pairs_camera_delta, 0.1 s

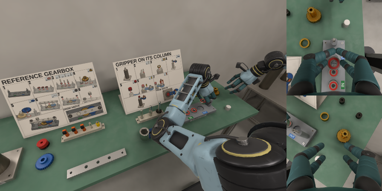R 510 -50 766, -37 48 79, 57 -55 60, 46, tips 19 -32 131, 19 31 131, -19 31 131, -19 -31 131. L 344 16 720, 46 54 70, 38 59 -71, 0, tips 19 10 127, 19 -4 125, -19 -24 131, -19 22 131. Base. Camera 588, -3 -75 -66

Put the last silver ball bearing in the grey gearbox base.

R: position x=+0 y=+0 z=+0 grip=-1 thumb thumb_x=+0 thumb_y=+0 thumb_z=+0 index index_x=+0 index_y=+0 index_z=+0 middle middle_x=+0 middle_y=+0 middle_z=+0 ring ring_x=+0 ring_y=+0 ring_z=+0 | L: position x=+3 y=+32 z=+28 rotation rx=+0.4 ry=+0.4 rz=+0.1 grip=+1 thumb thumb_x=+0 thumb_y=-1 thumb_z=+0 index index_x=+0 index_y=+1 index_z=+0 middle middle_x=+0 middle_y=+23 middle_z=-8 ring ring_x=+0 ring_y=-20 ring_z=-8 | base forward=+0 left=+0 turn_left=+0.0
